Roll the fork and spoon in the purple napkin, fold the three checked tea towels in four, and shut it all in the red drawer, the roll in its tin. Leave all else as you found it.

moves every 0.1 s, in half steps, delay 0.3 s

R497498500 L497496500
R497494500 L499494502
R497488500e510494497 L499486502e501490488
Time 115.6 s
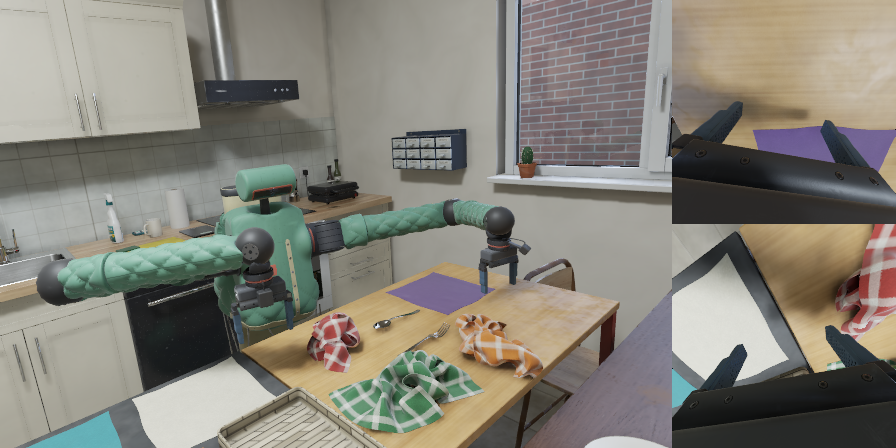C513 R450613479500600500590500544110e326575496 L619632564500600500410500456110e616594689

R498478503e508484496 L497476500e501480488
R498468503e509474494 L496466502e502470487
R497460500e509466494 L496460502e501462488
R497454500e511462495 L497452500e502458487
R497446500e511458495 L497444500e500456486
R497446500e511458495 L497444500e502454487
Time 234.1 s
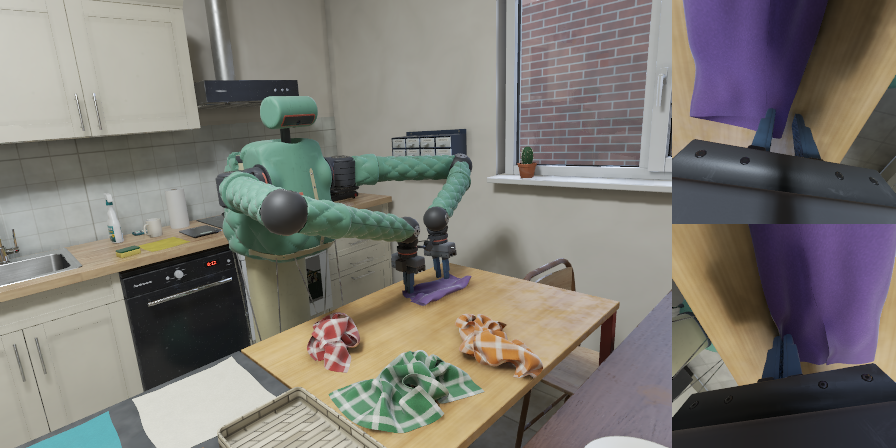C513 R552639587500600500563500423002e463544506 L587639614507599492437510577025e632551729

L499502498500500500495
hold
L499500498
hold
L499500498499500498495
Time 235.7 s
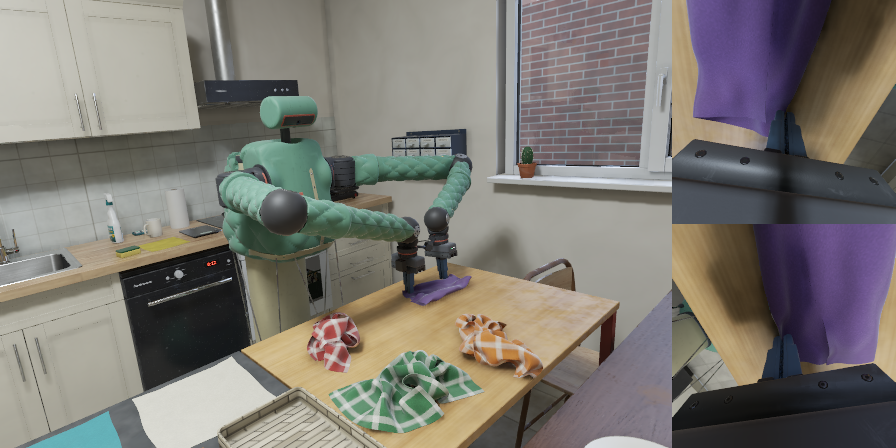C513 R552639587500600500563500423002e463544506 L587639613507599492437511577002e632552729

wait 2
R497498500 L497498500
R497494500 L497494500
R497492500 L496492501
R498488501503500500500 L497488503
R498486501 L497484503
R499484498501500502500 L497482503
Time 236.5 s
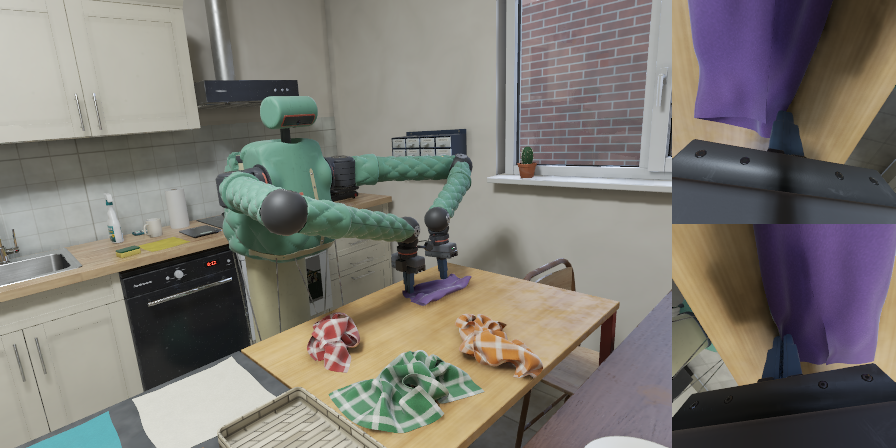C513 R552639586500600500563500422002e463544506 L588639613507599492437511577000e632552729

R499484498503500503500 L497482503
R499484498 L497482503500500500510
R500484494503500503500 L497484500501500502500
R503482492505500503500 L499482498503500503518
R505482490507500505500 L500482497505500503500
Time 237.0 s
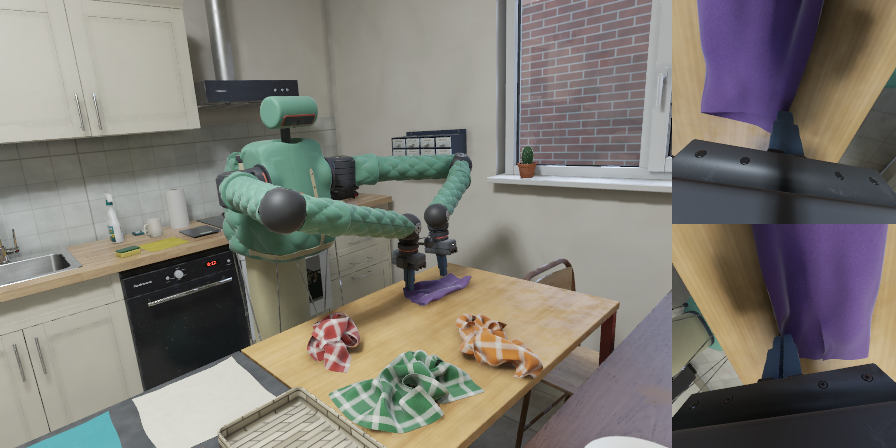C513 R552636586499600502563502422002e463543506 L588636613507599492437511577000e632551730

R505482490507500505500 L500482500505500503509
R505482490505500506500 L502480499504500505500
R503482492505500506500 L502480499504500505509
R503480492505500503500 L499480498504500502500
R505480490505500503500 L499482498504500502506
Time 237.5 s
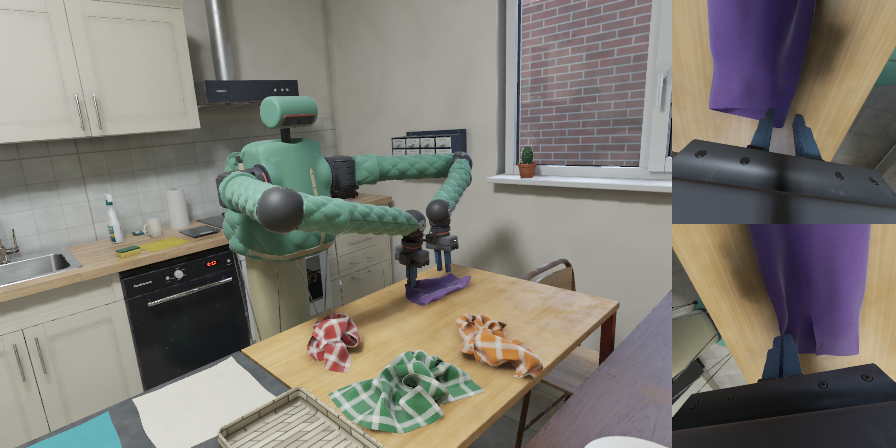C513 R554632584495600507563508423002e461542505 L588632613505600495437507578027e632549730

R502482490505500503500 L499484498504500505500
R502488493504500505500 L500486500503498503503
R502490496 L500488500
R500492497501500502500 L498492501503500500500
R499494498 L497494500
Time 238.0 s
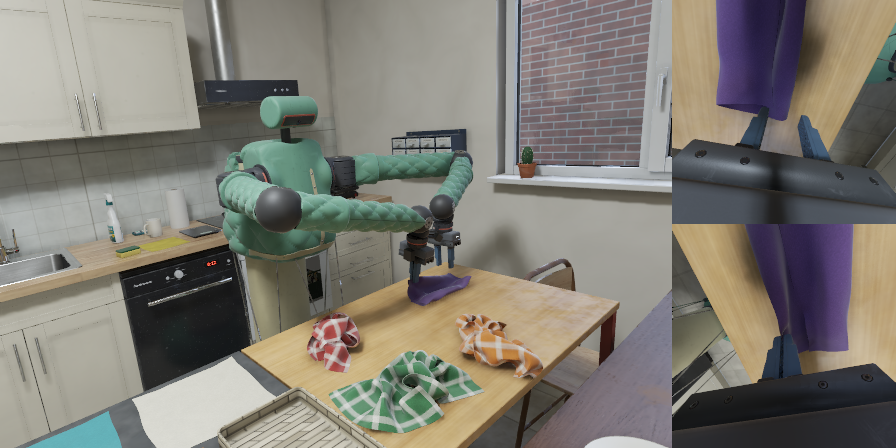C513 R556627582491599511563514423002e460541505 L589628612502600498437502578042e632547729

R497496500
hold
hold
hold
R499494498503500500500
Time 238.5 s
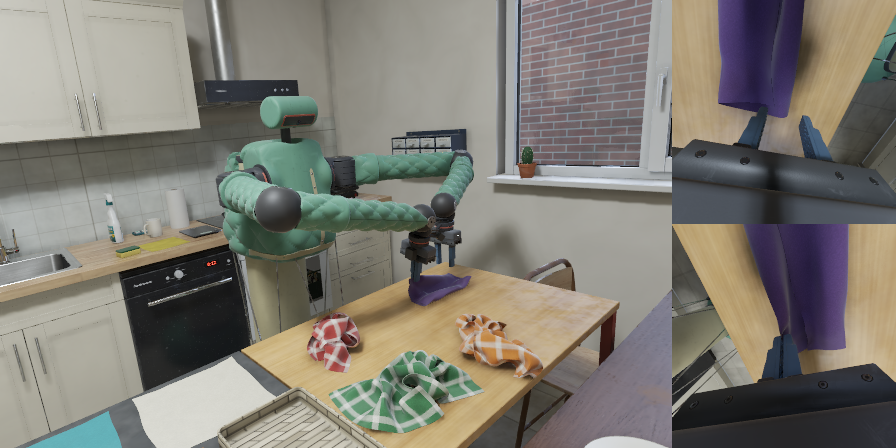C513 R556626581489599513562517424002e460541505 L589626612500600500437500577045e632547728

R500492494
R502492493503500503500
R502490493503500503500
R503488492505500503500
R504486489507500505500
R505486488507500505500
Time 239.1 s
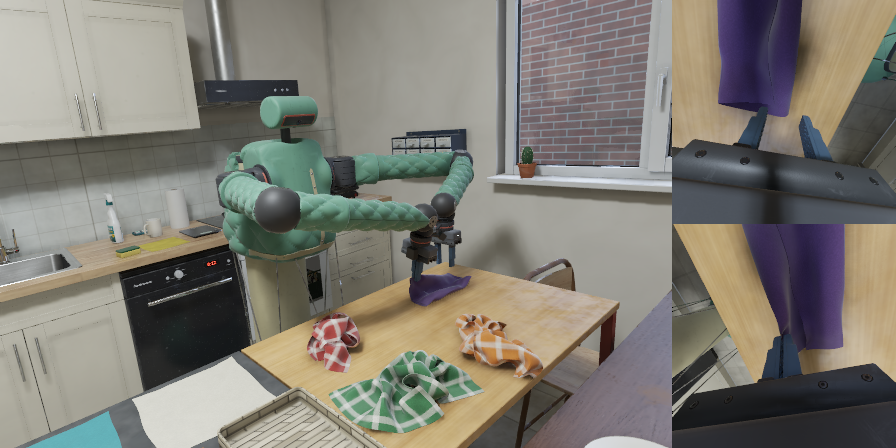C513 R557625580488598515562519424002e460542505 L589626612500600500437500577045e632547728

R505484488507500505500
R507488486507500505500
R508490485507500505500
R509492486505500506500
R508492488504500505500e517506507
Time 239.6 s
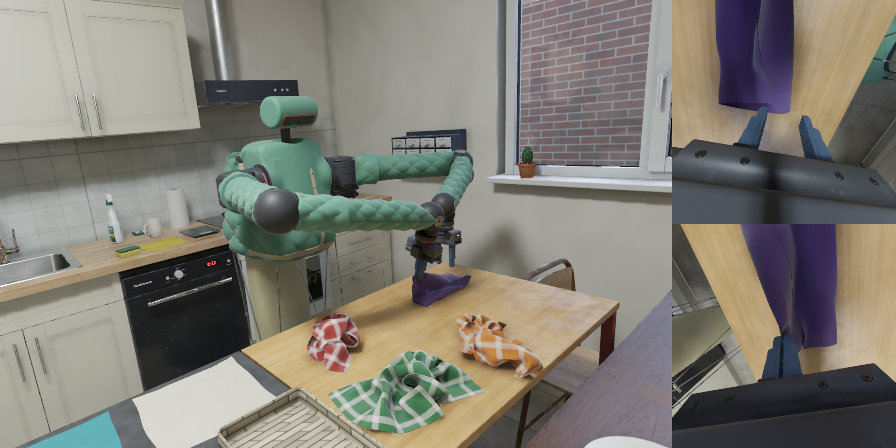C513 R559622576484596521561526425002e459542504 L589626612500600500437500577045e632547728

R506492489504500505500e512506505
R505492490505500503500e512508505
R502496493
R500496494501500502500
hold
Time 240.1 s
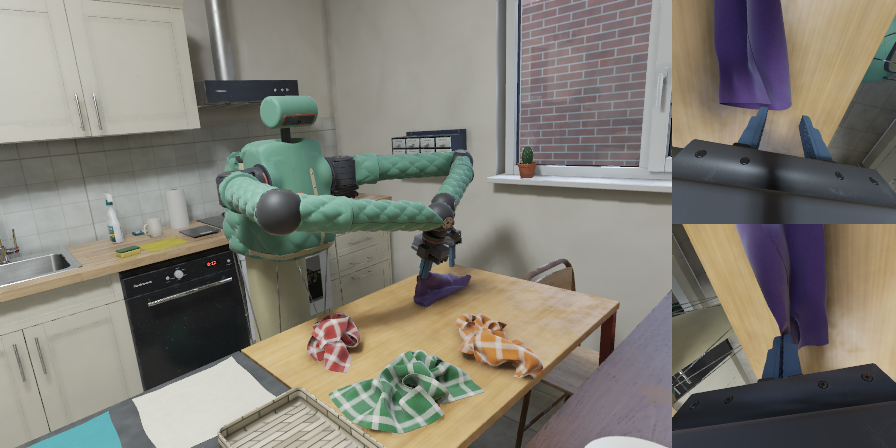C513 R562620573479594526560533427002e461543505 L589626612500600500437500577045e632547728

hold
hold
R497496500
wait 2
L497498500499498498500
L495500497496494495497
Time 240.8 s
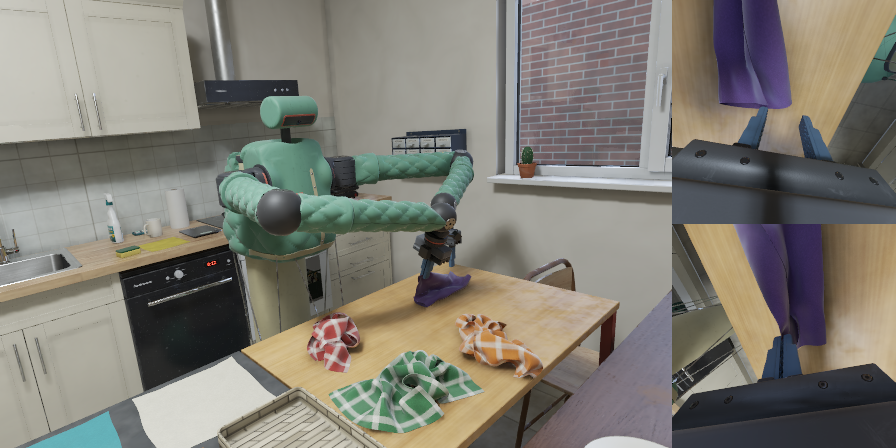C513 R562620572479594527559534427002e461543505 L589626612500600500437500577045e632547728

L492502497493488492500
L490502495491486489500
L488504492488482486497e502504487
L486504491487478485493e503504482
L485506492485474483500
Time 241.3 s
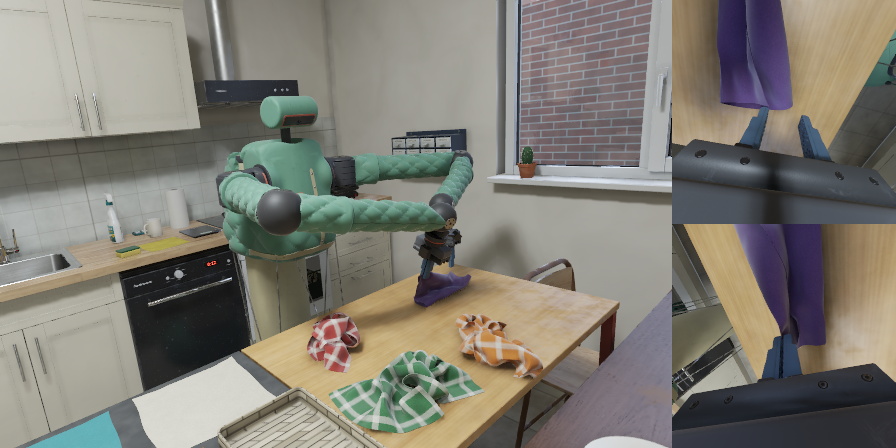C513 R562620572479594527559534427002e461543505 L588627612503600498433504574042e632547728

L485506492484472482497
L485506492487474482500
L485506489486474481500
L489508491488482486500
L495510494495492494500
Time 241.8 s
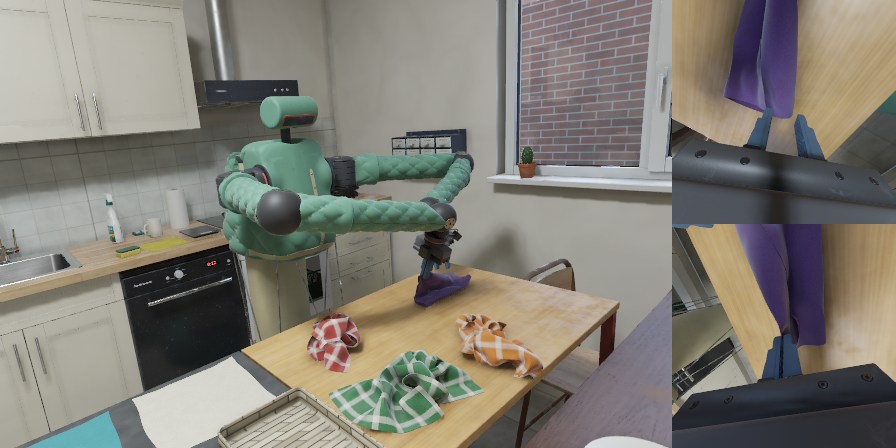C513 R562620572479594527559534427002e461543505 L586629610519597487421523557032e633549725

L496510495
L498512494
L498514494
L498512494
L496510495
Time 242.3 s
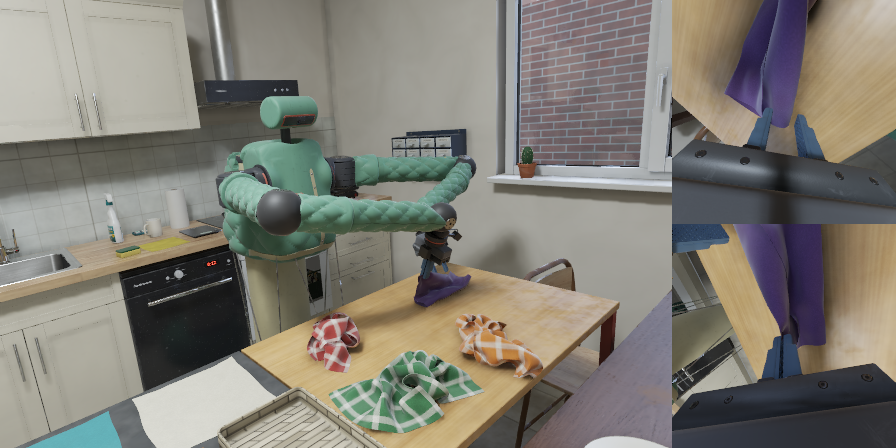C513 R562620572479594527559534427002e461543505 L584631607530594483417534544032e633553720

L497508497
L497506497
L497504497
hold
hold
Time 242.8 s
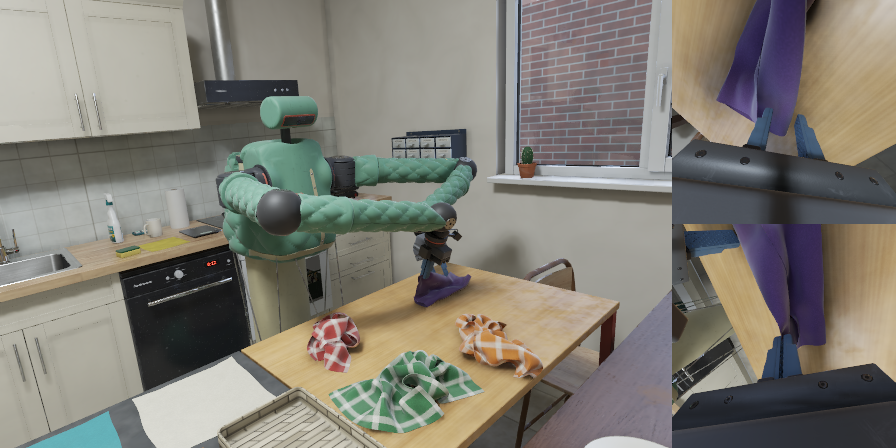C513 R562620572479594527559534427002e461543505 L584636606530594483417534544032e633555718

hold
L497498500500500500494
L498498501
L500500500502500499491e502494490
Le501494486
L499498498502498499495
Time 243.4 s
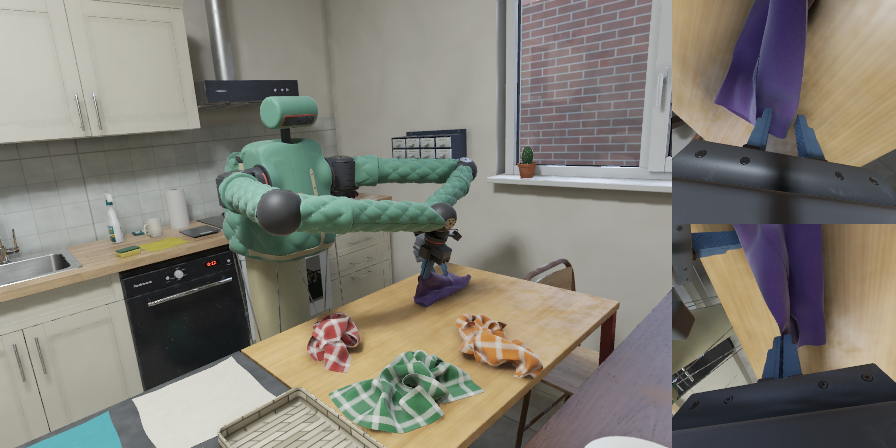C513 R562620572479594527559534427002e461543505 L584637605530594483417534544032e633555717

L498500501
L500500500500500500495
L499500498
L497500500500500500497
hold
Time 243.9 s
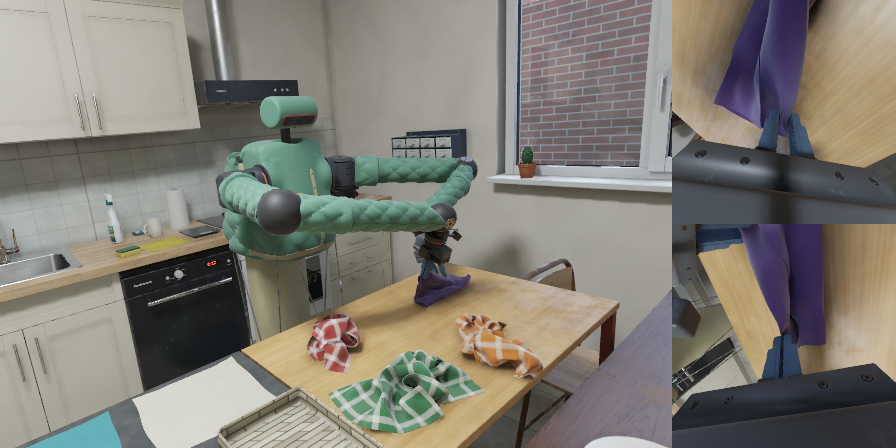C513 R562620572479594527559534427002e461543505 L584637605531594485417534544015e633554716

hold
hold
hold
hold
L497498500
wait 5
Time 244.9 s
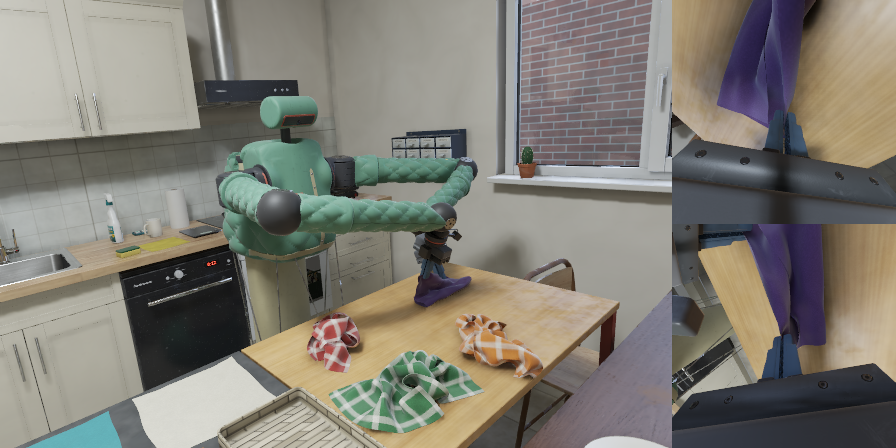C513 R562620572479594527559534427002e461543505 L585638605530594484417534544004e633554716

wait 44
L497496500
hold
L500494500501502502500
L500492500501502504495
L500490500501502504500
L499490498501502504500
L499488498503502503500
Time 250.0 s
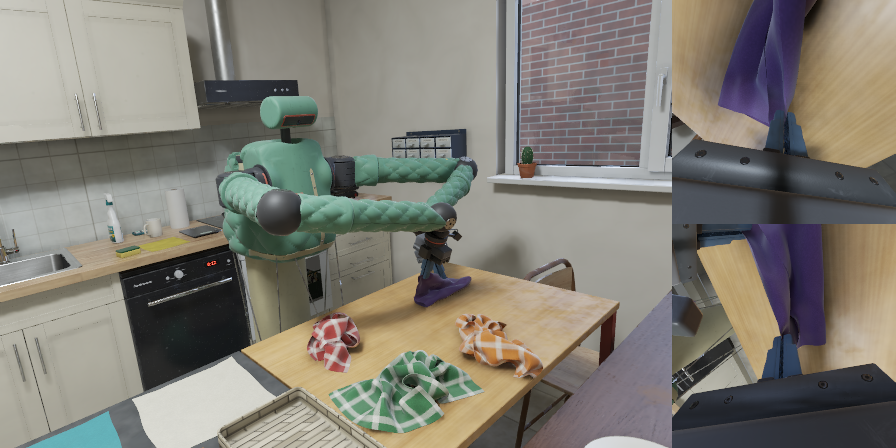C513 R562620572479594527559534427002e461543505 L585637605530594485417534544004e633554716

L500488500503502503500
L502486499504504507500
R498498501 L506484498505508509500
R500498500 L509482498506510510500
L509482498506510510500
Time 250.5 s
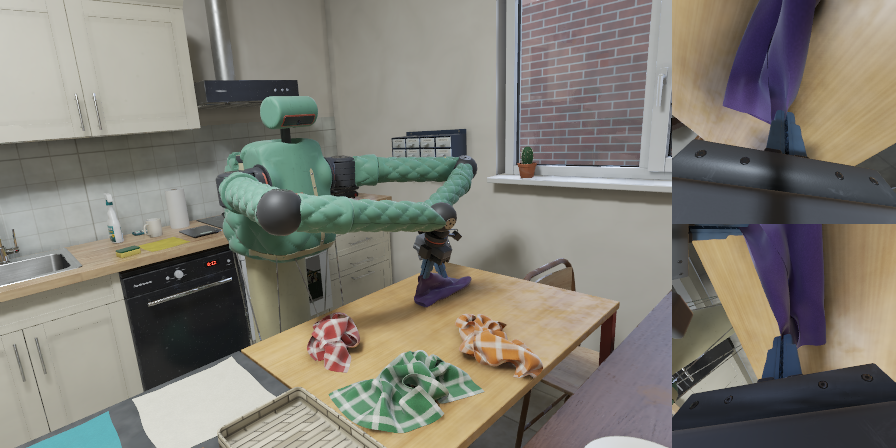C513 R562620572479594527559534427002e461543505 L586635605525596486416529547002e633553718

L506482498506508510500
R497498500 L506482498506508510500
R499498498 L507484496506510510500
R499498498 L506486495509510511500
R499498498501500502500 L508488493509510511500
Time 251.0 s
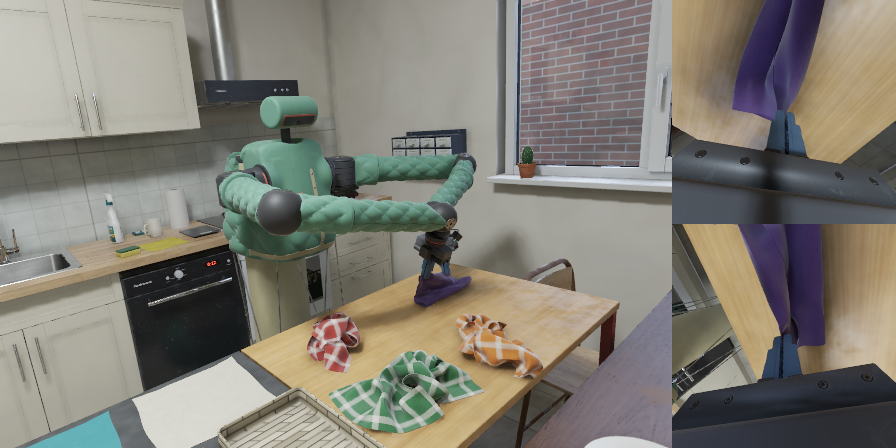C513 R563620572479594527559534427002e461543505 L588631604515598490418518555002e633550720

R500498497 L508488493509510511500
R500498497 L507490496509508511500
L507488496509508511500
R499498498501500502500 L509488495509510511500
R500498497 L507488496509510511500
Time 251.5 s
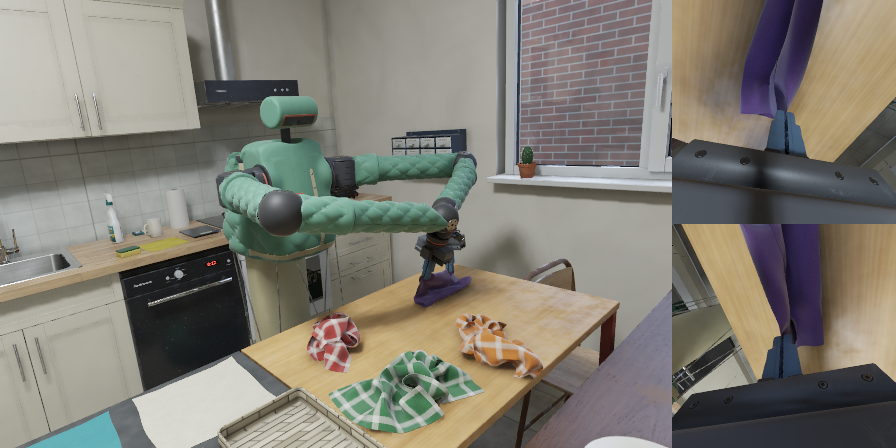C513 R563621571478594527559535427002e462544505 L591628603504600497423505563002e633548720

R500498497 L509490495509510511500
R500498497502500499500 L508492493509508511500e503496476
R500498497 L508494493511508509500e503494470
R500498497501500502500 L506494492509510508500
R499498498 L508494491509510508500
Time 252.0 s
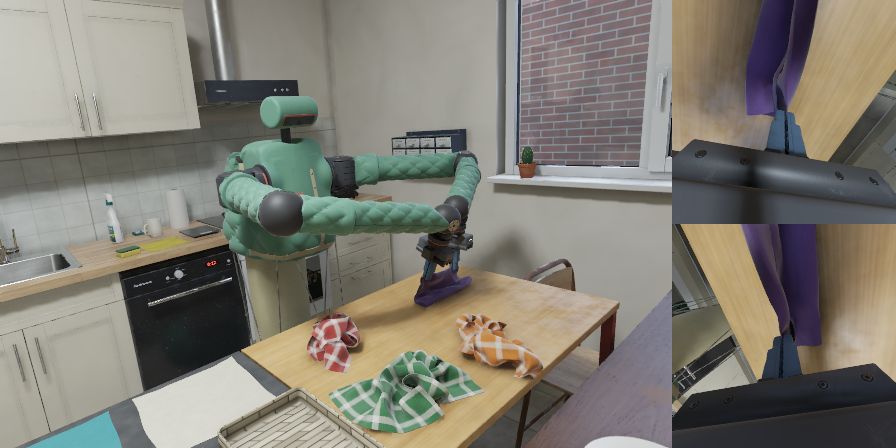C513 R564621570477593528559536428002e462544506 L594626601494600506428492569002e634547717

R500498497 L509492492511508509500
L508492493509508508500
R499498498 L505494496507506508500
L503496497505506506500
R499496498503500500500 L500496497
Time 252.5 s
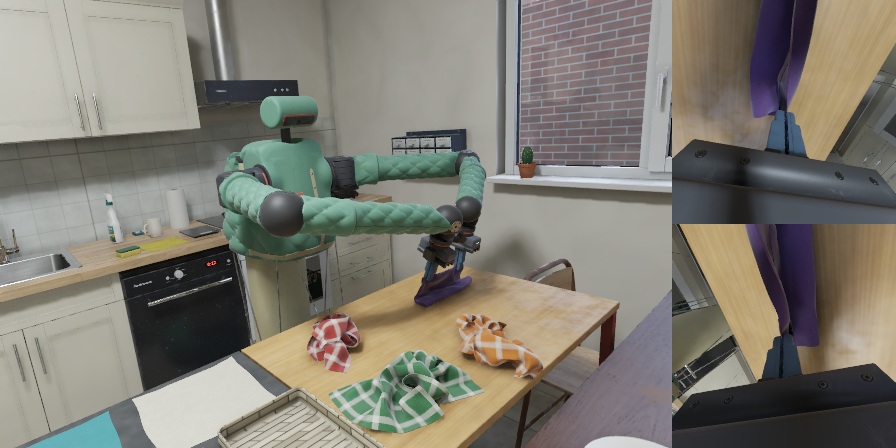C513 R565621569477593529559537428002e462544506 L597625599486598516435479573002e634546711

L499496498503502500500
R497498500500500500500
hold
hold
hold
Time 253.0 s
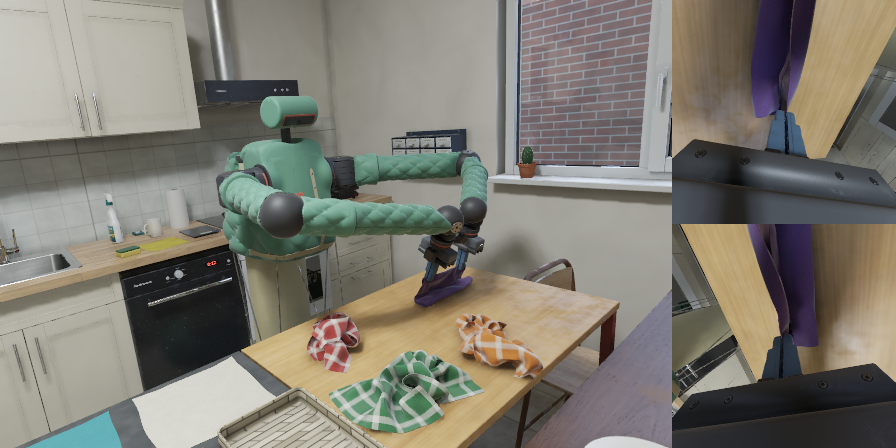C513 R565621569476593530559538428002e462545506 L598625598484597520439474575002e634546708

R499498498501500502500 L499496498501500502500
R502500496 L502498496504500505500
R503502492503500503500 L503500495505500506500
R503504492504500502500 L503500492508500506500
R506506489505500503500 L506500489509500508500
R508506488505500503500 L509500489512500511500
